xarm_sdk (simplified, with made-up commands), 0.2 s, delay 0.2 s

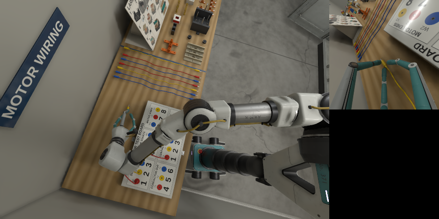R 686 -228 38, -3 -77 -64, 3 64 -77, 20, tips 0 -16 200, 14 8 200, -14 9 199. Base. Camera 565 -60 847, -10 -25 -96, -99 -7 12
arm.set_servo_cartesian([686.4, -227.8, 37.6, -130.0, 0.2, 177.5])
arm.set_gripper_position(97)
arm.move_thumb(0.0, -16.3, 199.7)
arm.move_index(14.0, 8.2, 199.7)
arm.move_middle(-14.3, 8.5, 199.3)
base.move(0.0, 0.0, 0.0)

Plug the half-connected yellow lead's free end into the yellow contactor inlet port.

arm.set_servo_cartesian([694.7, -237.7, 23.6, -130.0, 0.2, 177.5])
arm.move_thumb(0.0, -16.2, 199.8)
arm.move_index(14.1, 8.4, 199.6)
arm.move_middle(-14.4, 8.4, 199.5)
base.move(-0.1, 0.0, 0.0)
